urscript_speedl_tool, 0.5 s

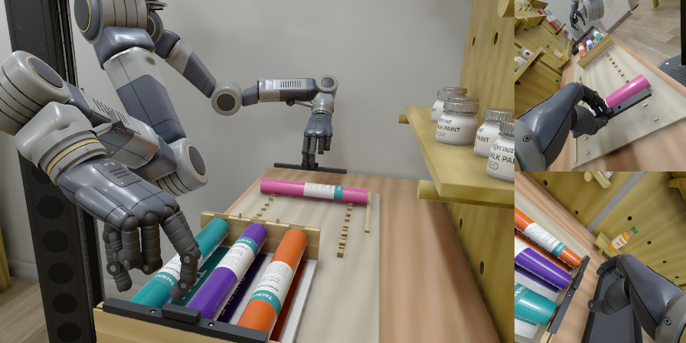R -109 237 364, 10 99 -13, 95 -14 -29, 55, tips 15 12 125, 23 81 125, 7 81 126, -10 41 65, -21 39 58. L 157 296 1065, -3 99 -12, 28 12 95, 7, tips 15 -36 124, 24 -59 125, 6 -59 125, -10 -40 58, -21 -39 53. Base. Camera 395, 1 29 96, 100 -2 0

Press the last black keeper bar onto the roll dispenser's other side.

speedl(in_tool([-0.051, -0.029, -0.023, -0.23, -0.01, 0.00]), a=5) # right
rq_move(110) # right
set_thumb([0.000, 0.000, 0.000]) # right
set_index([0.000, 0.000, 0.000]) # right
set_middle([0.000, 0.000, 0.000]) # right
set_ring([0.000, 0.000, 0.000]) # right
set_little([-0.001, 0.000, 0.003]) # right
speedl(in_tool([0.014, -0.171, -0.071, 0.00, 0.00, 0.00]), a=5) # left
rq_move(255) # left
set_thumb([0.000, 0.000, 0.000]) # left
set_index([0.000, 0.000, 0.000]) # left
set_middle([0.000, 0.000, 0.000]) # left
set_ring([0.000, -0.001, -0.002]) # left
set_little([-0.001, -0.002, -0.002]) # left
set_base([0.000, 0.000, 0.000])
